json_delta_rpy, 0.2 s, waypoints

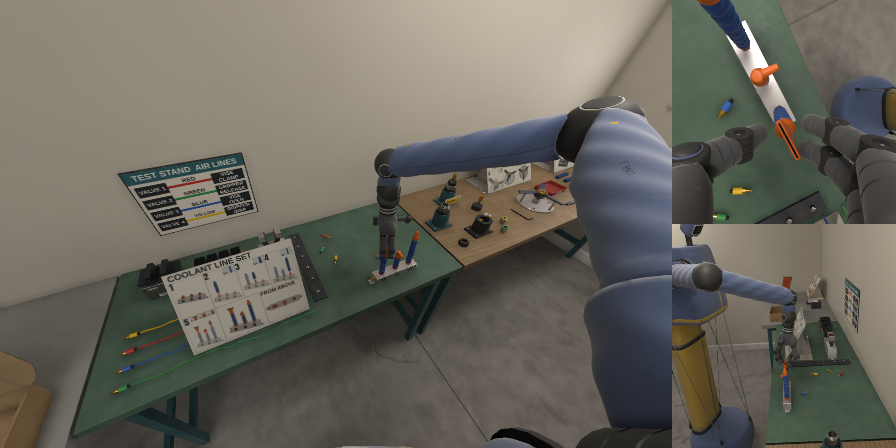R 747 -279 1068, -10 -7 -99, -97 23 8, 34, tips 0 -29 176, 15 28 178, -15 27 178. Camera 143 -17 1758, 75 -8 -66, -11 -99 0

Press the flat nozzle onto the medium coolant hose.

{"arm": {"position": {"x": -0.5, "y": -0.1, "z": 26.3}, "grip": 0.40, "thumb": {"thumb_x": 0.0, "thumb_y": -13.3, "thumb_z": 0.0}, "index": {"index_x": 0.0, "index_y": 13.3, "index_z": -0.1}, "middle": {"middle_x": 0.0, "middle_y": 13.3, "middle_z": 0.0}}}
